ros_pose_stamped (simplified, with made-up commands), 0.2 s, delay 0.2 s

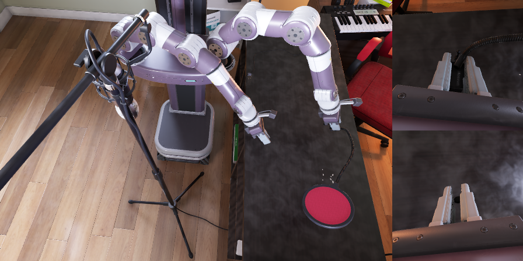R 334 421 792, 24 60 -76, 95 0 30, 15. L 259 704 842, 8 57 -82, 97 -23 -7, 24. Camera 807 174 1730, -46 -6 -89, -11 99 -1
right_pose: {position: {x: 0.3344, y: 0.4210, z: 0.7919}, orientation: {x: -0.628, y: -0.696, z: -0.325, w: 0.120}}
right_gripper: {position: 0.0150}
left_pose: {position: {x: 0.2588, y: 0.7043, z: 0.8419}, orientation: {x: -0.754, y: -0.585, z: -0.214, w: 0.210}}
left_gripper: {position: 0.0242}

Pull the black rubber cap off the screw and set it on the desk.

right_pose: {position: {x: 0.3284, y: 0.4212, z: 0.7823}, orientation: {x: -0.665, y: -0.676, z: -0.265, w: 0.173}}
right_gripper: {position: 0.0000}
left_pose: {position: {x: 0.2191, y: 0.6512, z: 0.8289}, orientation: {x: -0.770, y: -0.596, z: -0.071, w: 0.217}}
left_gripper: {position: 0.0002}
